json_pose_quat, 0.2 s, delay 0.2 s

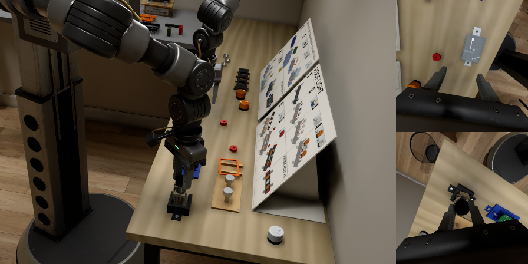R 536 -251 93, 0 0 -100, -88 48 0, 32. L 390 159 92, 0 0 -100, -93 -37 -1, 70. Base. Camera 886 -1008 773, -33 77 -54, 89 44 9
{"right": {"position": [0.536, -0.251, 0.093], "rotation": [0.002, 0.509, -0.861, 0.001], "gripper": 0.032}, "left": {"position": [0.390, 0.159, 0.092], "rotation": [0.003, -0.826, 0.563, -0.001], "gripper": 0.070}, "base": [0.000, 0.000, 0.000]}

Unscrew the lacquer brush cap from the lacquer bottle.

{"right": {"rotation": [0.002, 0.819, -0.573, 0.000], "gripper": 0.022}}
